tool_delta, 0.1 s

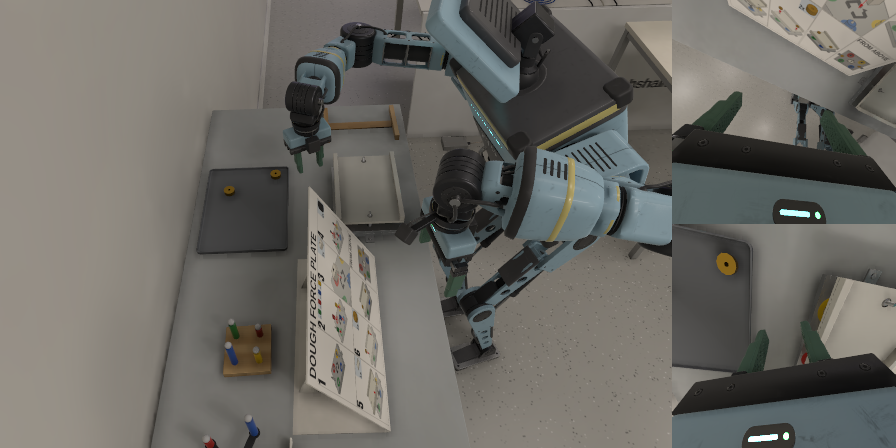R -75 899 939, 2 100 0, 90 -1 44, 46. L 176 719 498, 0 100 0, -25 0 97, 110. Base. Camera 1006, -1 77 63, 100 1 0

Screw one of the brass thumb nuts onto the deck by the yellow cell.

R526481500501500481500 L500500500 B500500500
